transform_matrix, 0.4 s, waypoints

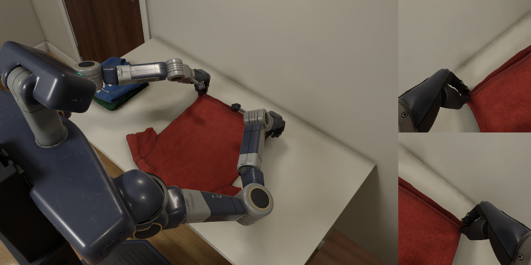R 708 -165 851, 10 0 -99, 99 4 10, 0, tips 14 43 124, 22 52 126, 5 52 126, -12 47 122, -27 48 109. L 704 158 852, 10 0 -99, -99 1 -10, 0, tips 15 -40 124, 22 -51 126, 7 -50 127, -13 -47 122, -27 -49 109. Base. Camera -111 -566 1897, 47 43 -77, 68 -74 0
right matrix: -0.039 0.994 0.104 0.708 0.999 0.039 0.004 -0.165 0.000 0.105 -0.995 0.851; gripper: 0.000; thumb: 0.014 0.043 0.124; index: 0.022 0.052 0.126; middle: 0.005 0.052 0.126; ring: -0.012 0.047 0.122; little: -0.027 0.048 0.109
left matrix: -0.006 -0.995 0.103 0.704 -1.000 0.006 -0.004 0.158 0.003 -0.103 -0.995 0.852; gripper: 0.000; thumb: 0.015 -0.040 0.124; index: 0.022 -0.051 0.126; middle: 0.007 -0.050 0.127; ring: -0.013 -0.047 0.122; little: -0.027 -0.049 0.109
base: 0.000 0.000 0.000

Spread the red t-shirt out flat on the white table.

right matrix: -0.039 0.994 0.106 0.706 0.999 0.039 0.004 -0.165 0.000 0.106 -0.994 0.853; thumb: 0.019 0.078 0.105; index: 0.019 0.030 0.116; middle: 0.005 0.040 0.120
left matrix: -0.006 -0.994 0.105 0.701 -1.000 0.006 -0.003 0.158 0.003 -0.105 -0.995 0.854; thumb: 0.020 -0.075 0.106; index: 0.019 -0.030 0.116; middle: 0.005 -0.037 0.119; ring: -0.013 -0.048 0.122; little: -0.028 -0.050 0.109
base: 0.006 0.000 0.000
